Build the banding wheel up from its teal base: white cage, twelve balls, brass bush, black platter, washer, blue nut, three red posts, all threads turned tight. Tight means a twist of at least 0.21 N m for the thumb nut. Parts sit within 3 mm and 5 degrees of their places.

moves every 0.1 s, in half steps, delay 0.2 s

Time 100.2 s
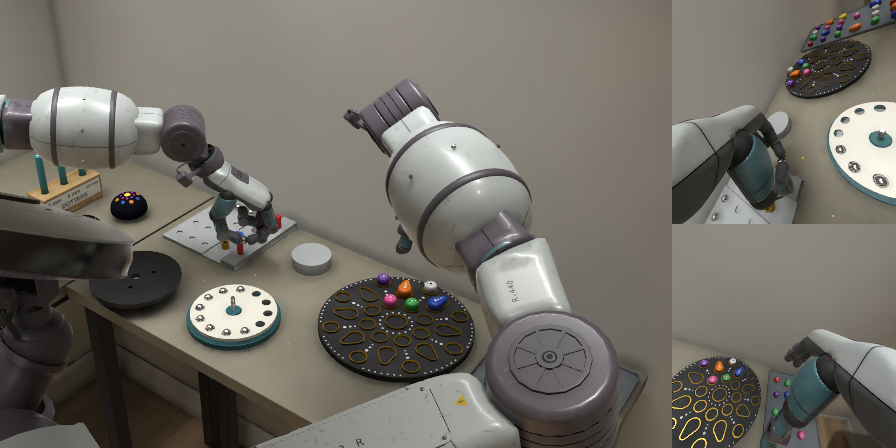C533 R543673513500600500580500560119t521486652i530630654m506630655e552635385 L459728577492600500402492484001t524457633i527427636m509445581e328657555

L523500396e520492507
L523500396e527482508
L522500404
L519502413
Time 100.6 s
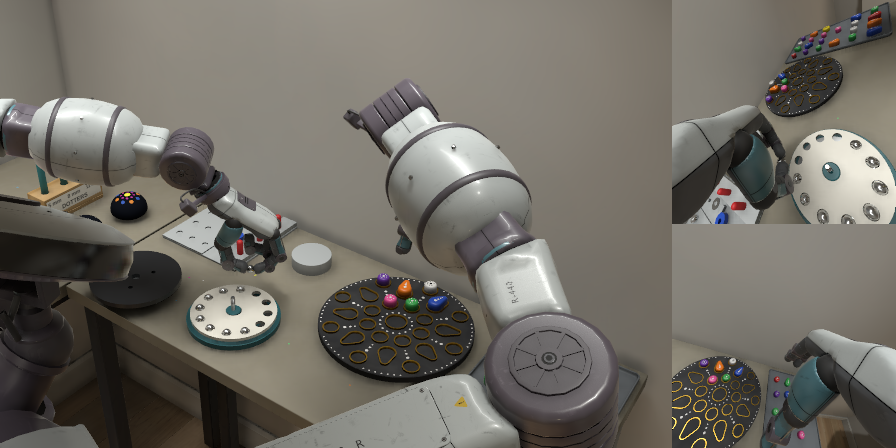C533 R543674513500600500580500560119t521486652i530630654m506630655e552636385 L465728554492600499402492484001t524457633i527427636m509445581e331655555

L515508428
L511514445
L506518469
L502520490
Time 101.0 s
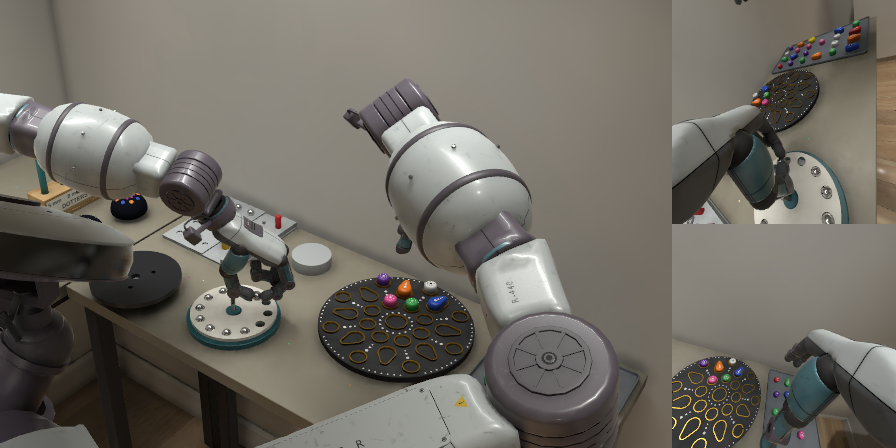C533 R543673513500600500580500560119t521486652i530630654m506630655e552636385 L469728537492600500402492484001t524457633i527427636m509445581e338649557

L501514497
L500504500
hold
hold
